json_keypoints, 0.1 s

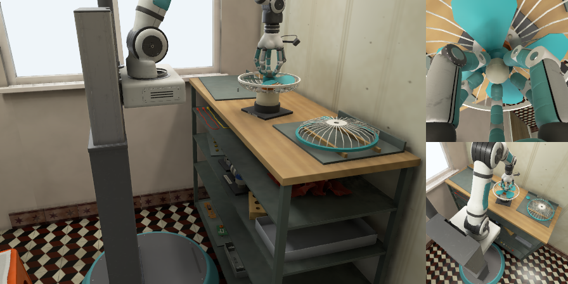R 549 84 1074, 0 0 -100, -100 0 0, 39, tips 0 -27 146, 26 -8 147, 16 22 147, -16 22 147, -26 -9 147. Base. Camera -49 -1188 1359, 25 88 -40, 96 -27 0
{"arm": {"points": [548.2, 84.1, 1194.4, 578.1, 83.9, 1074.4, 518.9, 84.0, 1074.3], "thumb": [0.0, -27.4, 146.3], "index": [25.9, -8.3, 146.6], "middle": [16.3, 22.5, 146.6], "ring": [-16.5, 22.2, 146.8], "little": [-26.2, -9.1, 146.6]}, "base": [0.0, 0.0, 0.000]}

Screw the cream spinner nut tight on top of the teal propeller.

{"arm": {"points": [548.1, 83.0, 1194.4, 577.8, 83.3, 1074.4, 519.0, 82.7, 1074.3], "thumb": [0.0, -26.8, 146.0], "index": [25.5, -8.5, 146.2], "middle": [16.3, 22.3, 146.7], "ring": [-16.5, 22.1, 146.8], "little": [-26.1, -9.0, 146.6]}, "base": [0.0, 0.2, 0.000]}
